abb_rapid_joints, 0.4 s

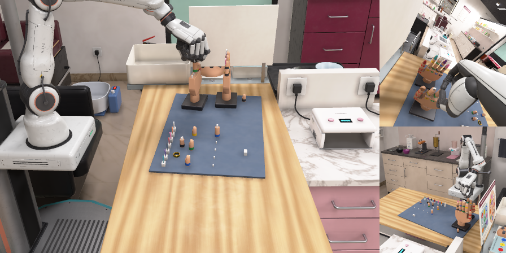R joints -39 7 100 -58 60 60, 600 292 192, 10 1 -100, 96 -28 9, 0, tips 25 55 154, 27 76 157, 9 64 89, -14 61 79, -31 60 72. Torso joints 411. Base. Camera 714 -1308 823, -8 86 -50, 100 8 -2
MoveAbsJ [-38.5,7.4,100.4,-58.5,60.3,60.1], vmax, fine, tool0;
g_MoveTo 0.0;
Set_thumb [24.6,55.0,154.1];
Set_index [26.7,75.9,156.8];
Set_middle [9.1,63.6,89.0];
Set_ring [-14.3,60.9,79.3];
Set_little [-31.3,59.7,72.4];
Set_torso [411.2];
Set_base [0.0,0.0,0.0];

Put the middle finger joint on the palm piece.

MoveAbsJ [-38.6,8.2,102.1,-59.2,58.3,62.8], vmax, fine, tool0;
Set_thumb [25.6,65.5,149.0];
Set_index [28.5,65.7,151.3];
Set_middle [9.1,63.6,88.9];
Set_ring [-14.9,60.8,79.7];
Set_little [-30.5,59.3,72.7];
Set_base [0.1,0.1,0.0];
